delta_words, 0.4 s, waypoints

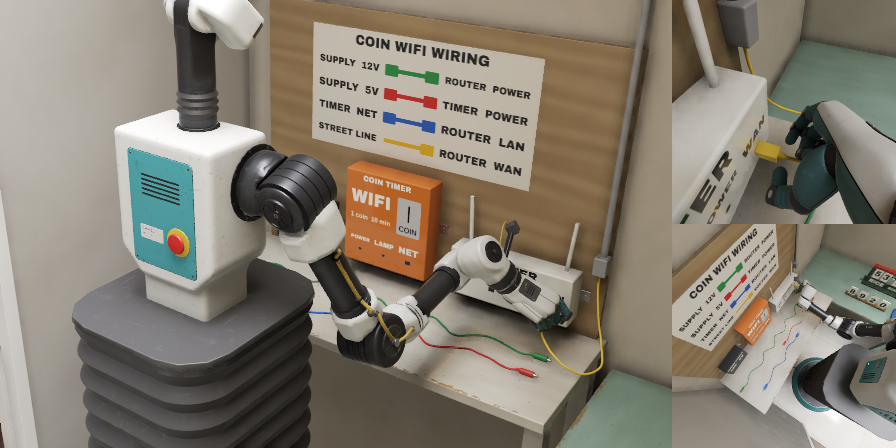R 454 903 1549, 30 85 44, 83 0 -56, 17, tips 17 25 106, 17 70 108, 7 44 72, -10 40 64, -22 40 57. Base. Camera 969, 1 41 91, 100 -2 0

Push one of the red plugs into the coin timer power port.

R left 5 up 32 near 27 cw 4 open 2t500499500i500500500m500500501r500500502l500500502 B500500500
